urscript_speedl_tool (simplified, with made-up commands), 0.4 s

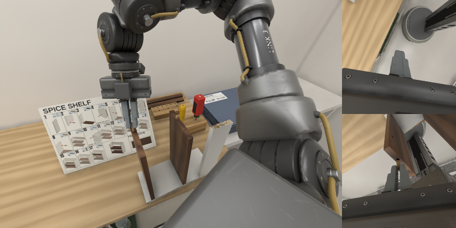R -105 274 271, 1 94 -35, 100 0 4, 6. L -462 264 -65, 27 94 20, 58 1 -81, 0. Base. Head -44 42. Camera 624, 0 67 74, 100 0 0

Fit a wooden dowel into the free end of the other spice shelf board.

right: speedl(in_tool([0.013, 0.000, 0.034, 0.00, 0.00, 0.00]), a=5)
right: rq_move(255)
left: speedl(in_tool([0.000, 0.000, 0.000, 0.00, 0.00, 0.00]), a=5)
left: rq_move(254)
set_base([0.000, 0.000, 0.000])
set_head([0.00, 0.00])
